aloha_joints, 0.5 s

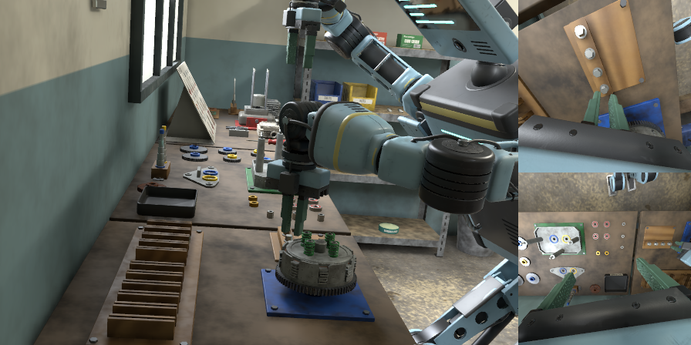R joints 169 49 -97 92 -58 115 -131, 458 -295 362, 0 0 -100, 0 100 0, 110. L joints 120 16 -82 83 85 -96 110, 559 41 66, 0 -1 -100, -69 73 -1, 16. Torso joints 288. Base. Camera 946 1064 434, -28 -93 -24, -96 27 8
[2.101, 0.274, -1.432, 1.452, 1.489, -1.669, 1.926, 0.15, 2.944, 0.854, -1.691, 1.614, -1.020, 1.999, -2.291, 1.00, 0.288, 0.000, 0.000, 0.000]

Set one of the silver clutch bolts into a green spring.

[2.086, 0.263, -1.434, 1.444, 1.475, -1.656, 1.984, 0.15, 2.944, 0.855, -1.691, 1.614, -1.020, 1.999, -2.291, 1.00, 0.288, 0.000, 0.000, 0.000]
